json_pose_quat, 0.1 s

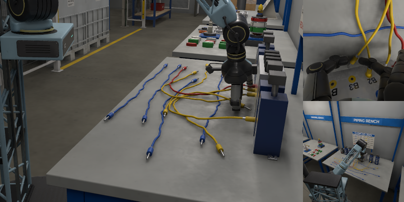R 784 -199 856, 20 21 -96, 35 90 27, 24, tips 0 -24 158, 30 124 157, 0 23 160, -30 122 159. Base. Camera 368 -1426 1293, 9 94 -33, 100 -8 4
{"arm": {"position": [0.784, -0.199, 0.856], "rotation": [0.081, 0.192, 0.970, 0.123], "gripper": 0.024, "thumb": [0.000, -0.024, 0.158], "index": [0.030, 0.124, 0.157], "middle": [0.000, 0.023, 0.160], "ring": [-0.030, 0.122, 0.159]}, "base": [0.000, 0.000, 0.000]}

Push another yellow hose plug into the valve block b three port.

{"arm": {"position": [0.781, -0.203, 0.853], "rotation": [0.086, 0.180, 0.972, 0.120], "gripper": 0.011, "index": [0.030, 0.125, 0.156], "middle": [0.000, 0.021, 0.159], "ring": [-0.030, 0.125, 0.156]}}
